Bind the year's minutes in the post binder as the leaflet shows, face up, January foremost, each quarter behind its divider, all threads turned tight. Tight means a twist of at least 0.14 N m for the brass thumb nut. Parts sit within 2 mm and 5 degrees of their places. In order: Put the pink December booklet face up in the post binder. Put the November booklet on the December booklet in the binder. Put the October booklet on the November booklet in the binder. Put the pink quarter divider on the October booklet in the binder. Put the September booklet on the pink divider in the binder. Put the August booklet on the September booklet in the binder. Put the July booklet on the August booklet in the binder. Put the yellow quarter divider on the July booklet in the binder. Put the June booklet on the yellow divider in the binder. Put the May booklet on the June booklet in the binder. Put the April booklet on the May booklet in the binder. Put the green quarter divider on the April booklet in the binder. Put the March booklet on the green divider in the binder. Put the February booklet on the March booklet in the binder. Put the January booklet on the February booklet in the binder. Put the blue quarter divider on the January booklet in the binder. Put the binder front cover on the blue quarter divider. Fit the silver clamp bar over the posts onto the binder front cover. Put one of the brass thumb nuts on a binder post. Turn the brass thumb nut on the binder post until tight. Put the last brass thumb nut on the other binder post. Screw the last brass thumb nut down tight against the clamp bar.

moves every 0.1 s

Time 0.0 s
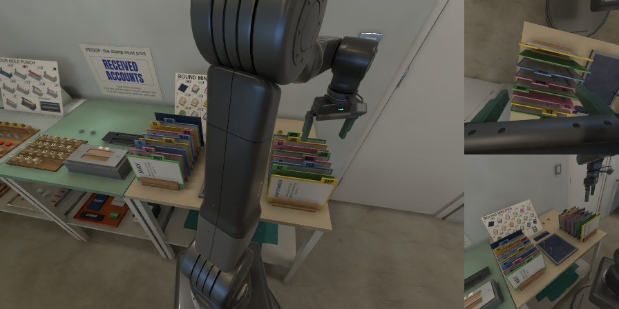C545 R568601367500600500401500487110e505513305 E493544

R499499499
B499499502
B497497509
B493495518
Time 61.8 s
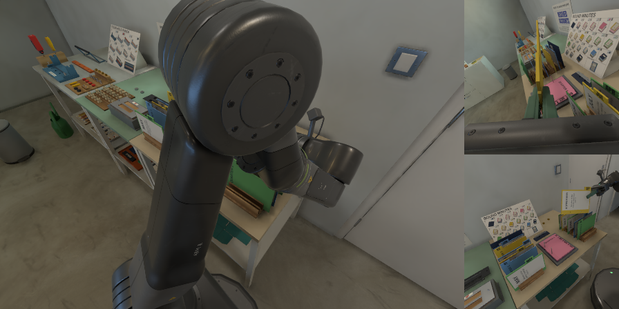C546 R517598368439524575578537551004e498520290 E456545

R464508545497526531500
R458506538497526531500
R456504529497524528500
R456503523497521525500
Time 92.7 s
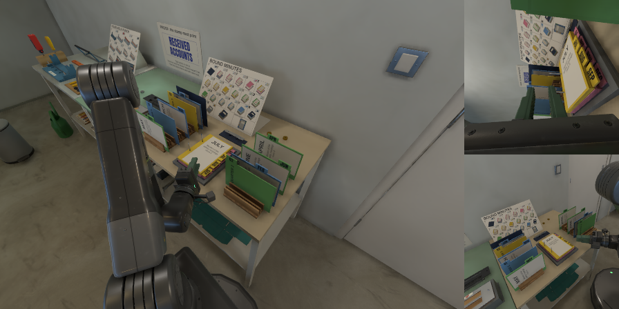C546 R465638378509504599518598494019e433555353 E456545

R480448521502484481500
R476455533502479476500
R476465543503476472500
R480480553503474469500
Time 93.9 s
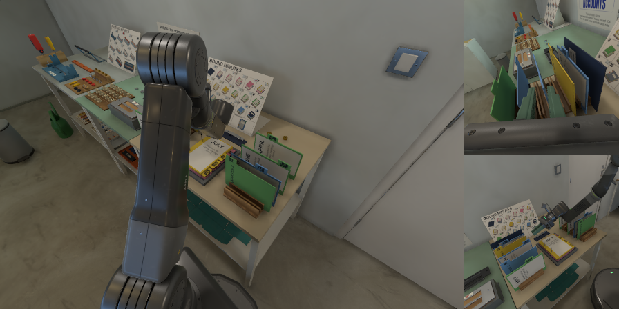C546 R451624443432538563572517567019e473538340 E456545

R522526534501484480500
R520528525501489486500
R516527517501493492500
R509519510500497496500
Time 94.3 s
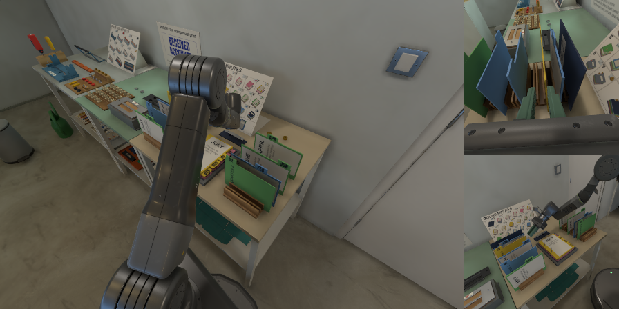C546 R458635453432550554564504577019e481550350 E456545

R504511504
R501504501
hold
hold
hold
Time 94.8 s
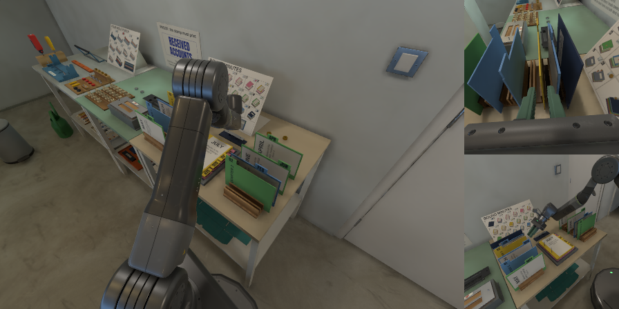C546 R459637454432550553564504577019e482553352 E456545

R494503503
R488508508
R481513513
R479515515
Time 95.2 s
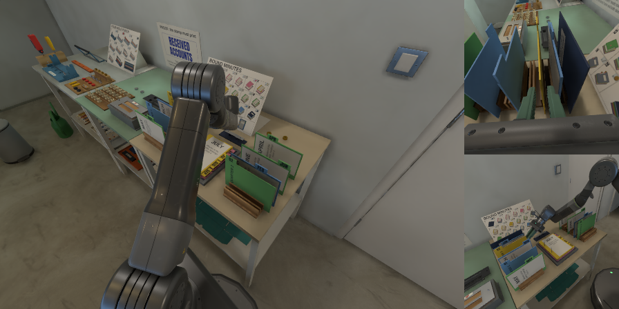C546 R454641457432550553564504577019e480556355 E456545

R482512513
R487508509501500500482
R494503504
hold
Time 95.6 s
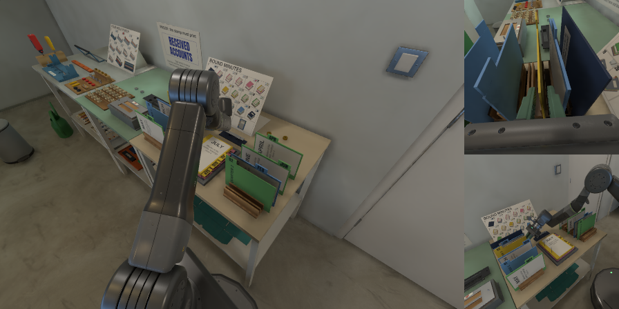C546 R449645462432550554563503577019e477561359 E456545

hold
hold
hold
R500498499
R500493499500500500500
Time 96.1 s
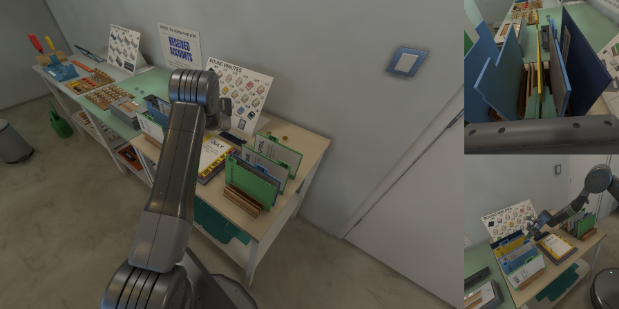C546 R449645462432550554563503577002e477561359 E456545

R500485499
R501468499
R501452500
R501439500
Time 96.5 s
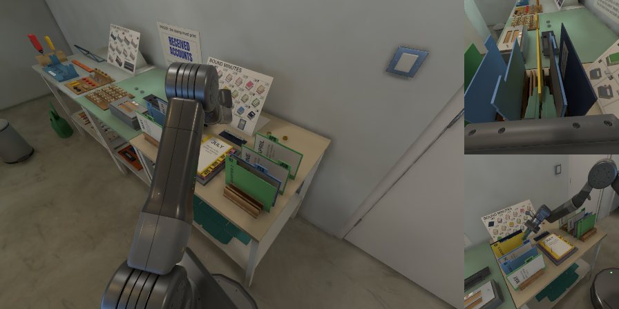C546 R449636462432550553563503577002e477555355 E456545

R501435500
R502433500
R503436499
R506447494500501502500
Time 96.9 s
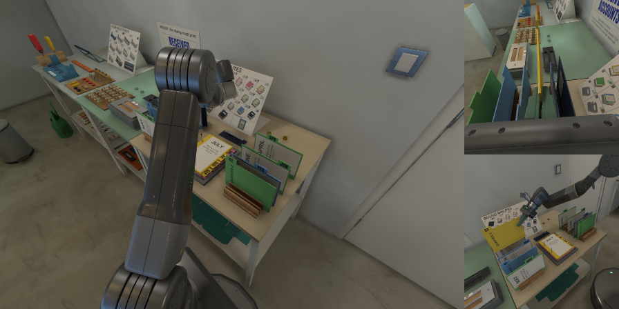C546 R450606463432550553563503577002e477545347 E456545

R508462488500503504500
R509481479500507509500
R509496469499511514500
R510505458498516520500
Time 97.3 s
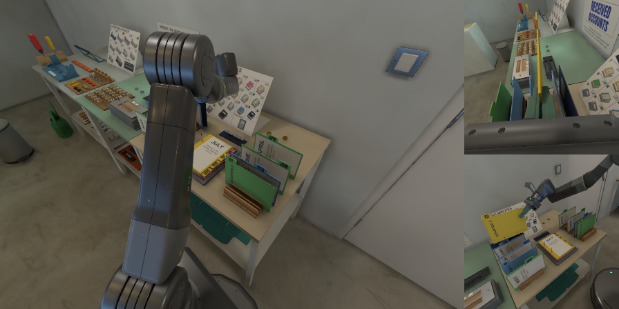C546 R453596456432544558568510572002e476536337 E456545

R509508451498520524500
R507510447497523528500
R506510446497525530500
R504508447497526531500
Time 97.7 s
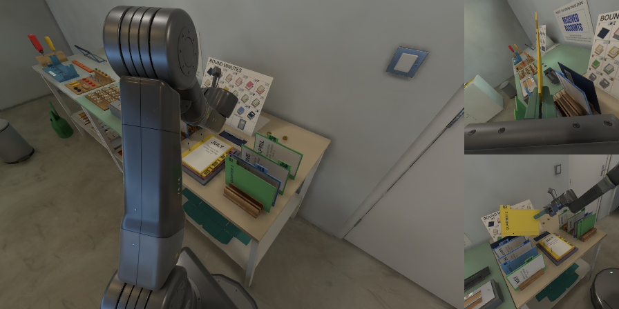C546 R457600436440522577577540549002e470526324 E456545

R502506448497526531500
R501505450496526531500
R501506452497526531500
R501512455497526531500
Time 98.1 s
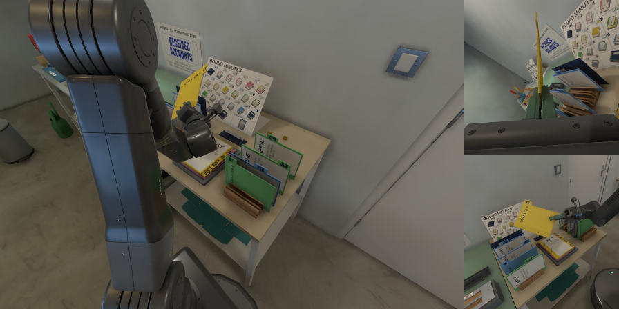C546 R459603412472504596560579514002e459520315 E456545

R502521458497525530500
R505531463497523528500
R509539469498521525500
R512543477499516520500
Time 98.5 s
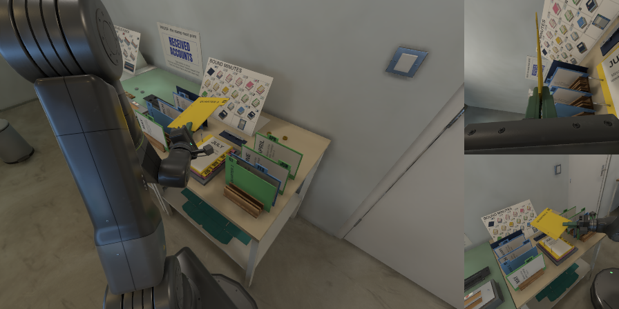C546 R462615396506504600525597495002e447523319 E456545

R513545482499511514500
R512546488500507508500
R509547491500504504500
R505543495
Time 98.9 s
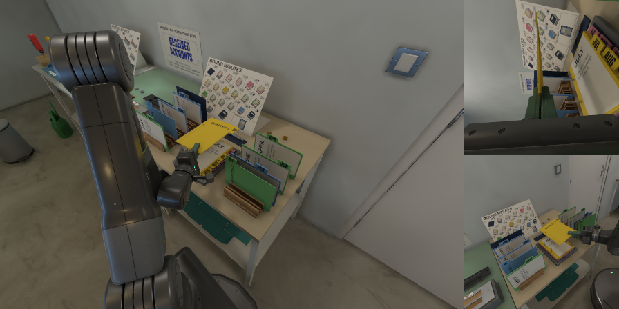C546 R467635390517506598510599492002e439540341 E456545

R502535497
R501522498
R500511499
hold
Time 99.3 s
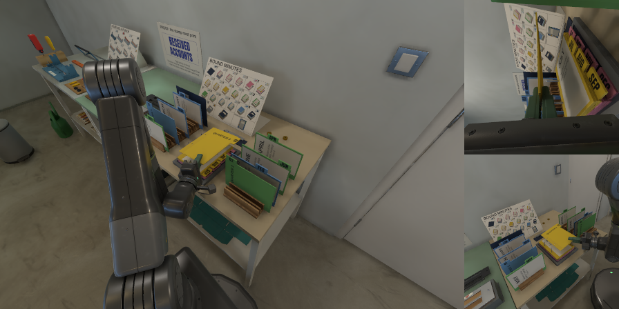C546 R468646389517506598510599492002e437554353 E456545

hold
hold
R498499500
R496499502
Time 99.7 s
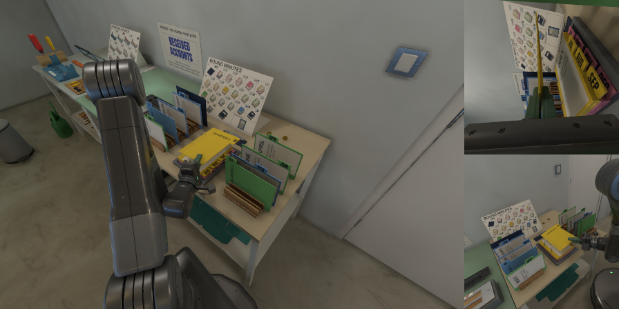C546 R467646390517507598510599492002e436554353 E456545

R493499505
R491499508501499500500
R490499509
R492500507
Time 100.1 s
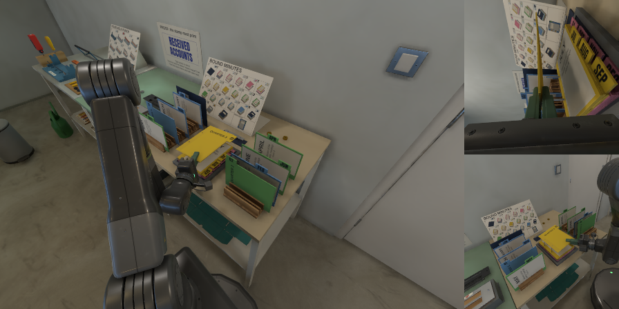C546 R464646393516506598510599492002e434553352 E456545

R494501504
R497503501
R500504499
R501505499
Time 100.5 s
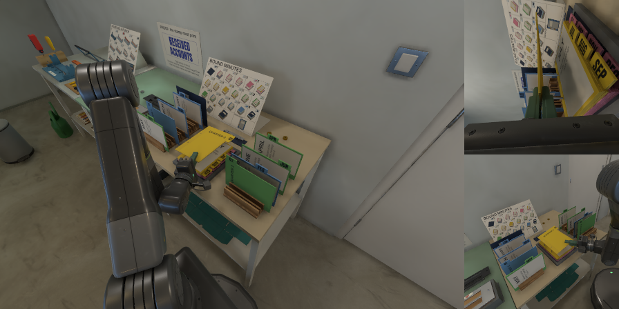C546 R463648394516506599510599492002e433554352 E456545

R500505499
R500505499
R500502499
R500501499
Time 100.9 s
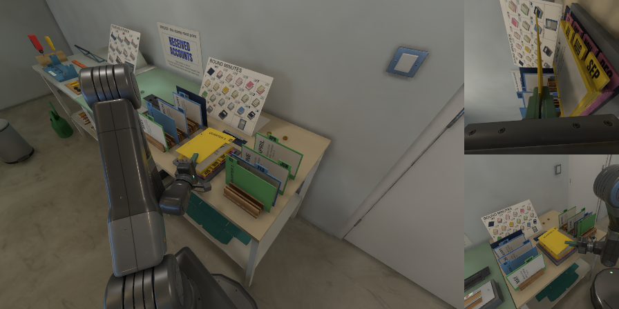C546 R463650394516506599510599492002e432557354 E456545

hold
hold
hold
R500503499
R500507499
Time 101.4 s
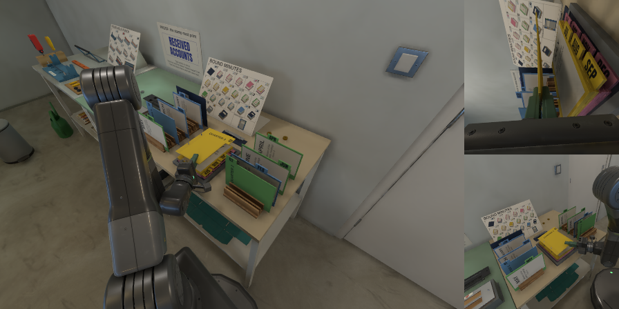C546 R462651394516506599510599492002e432558355 E456545

R500511499
R500514499
R500513498
R500509498500500500511
